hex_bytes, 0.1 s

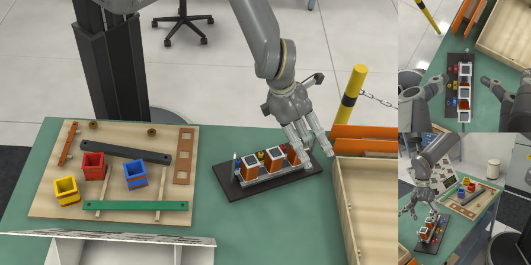R 262 813 736, 35 93 11, 35 -1 -94, 72, tips 0 -49 176, 30 123 159, 0 46 177, -30 122 159. Base. Camera 1795, 1 75 66, 100 -1 0

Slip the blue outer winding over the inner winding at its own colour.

7287BA73B8027C980686B800800800800800800800800800800800800800800800
